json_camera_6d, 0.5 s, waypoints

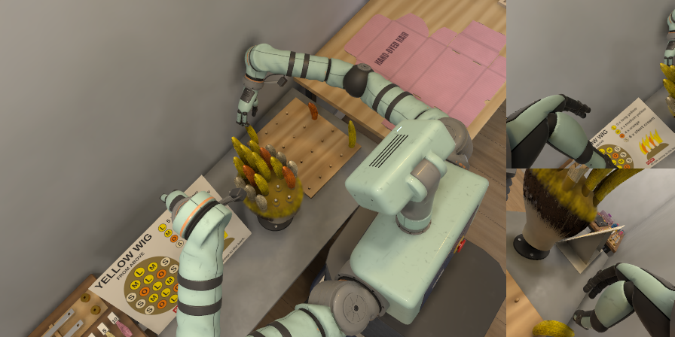R -10 -159 1292, 10 45 89, -61 73 -31, 28, tips 12 19 104, 20 60 105, 5 60 105. L -124 91 816, 12 41 91, 79 52 -34, 81, tips 13 10 103, 18 -89 104, 3 -90 105. Base. Camera 1302, -12 -41 -91
{"right": {"position": [-0.010, -0.159, 1.292], "rotation": [0.790, 0.507, -0.346, -0.606, 0.733, -0.309], "gripper": 0.028, "thumb": [0.012, 0.019, 0.104], "index": [0.020, 0.060, 0.105], "middle": [0.005, 0.060, 0.105]}, "left": {"position": [-0.124, 0.091, 0.816], "rotation": [0.607, -0.752, 0.256, 0.785, 0.520, -0.336], "gripper": 0.081, "thumb": [0.013, 0.010, 0.103], "index": [0.018, -0.089, 0.104], "middle": [0.003, -0.090, 0.105]}, "base": [0.000, 0.000, 0.000]}

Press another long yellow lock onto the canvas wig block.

{"right": {"position": [-0.022, -0.155, 1.333], "rotation": [0.568, 0.711, -0.415, -0.802, 0.592, -0.082], "gripper": 0.028, "thumb": [0.013, 0.019, 0.104], "index": [0.020, 0.060, 0.105], "middle": [0.005, 0.060, 0.105]}, "left": {"position": [-0.124, 0.091, 0.816], "rotation": [0.607, -0.752, 0.255, 0.785, 0.519, -0.338], "gripper": 0.081, "thumb": [0.013, 0.010, 0.103], "index": [0.018, -0.089, 0.104], "middle": [0.003, -0.090, 0.105]}, "base": [0.000, 0.000, 0.000]}
